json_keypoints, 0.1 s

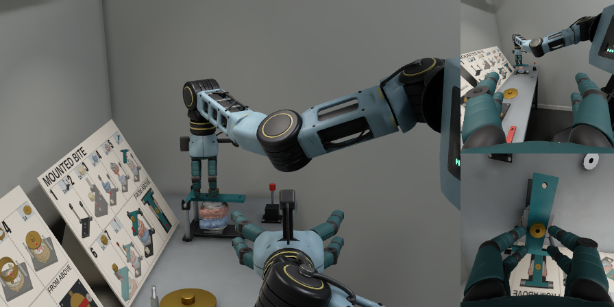R 394 -641 116, 1 1 -100, 28 96 1, 32, tips 19 -24 131, 19 24 131, -19 24 131, -19 -23 131. L 450 41 298, -34 -94 -7, -94 34 0, 112, tips 19 66 131, 19 -66 131, -19 -66 131, -19 66 131. Base. Camera 754 843 679, -26 -92 -30, -96 28 -3
{"right": {"points": [393.3, -641.3, 235.9, 387.1, -665.4, 115.7, 401.6, -615.8, 116.1], "thumb": [18.6, -23.7, 131.0], "index": [18.6, 24.2, 130.9], "middle": [-18.6, 23.7, 131.3], "ring": [-18.6, -23.4, 131.4]}, "left": {"points": [491.6, 153.7, 306.9, 388.5, 64.0, 298.6, 512.2, 18.7, 298.3], "thumb": [18.6, 66.1, 131.0], "index": [18.6, -66.1, 131.0], "middle": [-18.6, -66.1, 131.0], "ring": [-18.6, 66.1, 131.0]}, "base": [0.0, 0.0, 0.000]}

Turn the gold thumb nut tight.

{"right": {"points": [393.4, -640.6, 235.4, 388.0, -664.6, 115.2, 400.4, -614.9, 115.6], "thumb": [18.6, -23.4, 130.8], "index": [18.6, 24.6, 131.3], "ring": [-18.6, -23.0, 131.3]}, "left": {"points": [491.6, 153.7, 306.7, 388.5, 63.9, 298.6, 512.2, 18.6, 298.3]}}
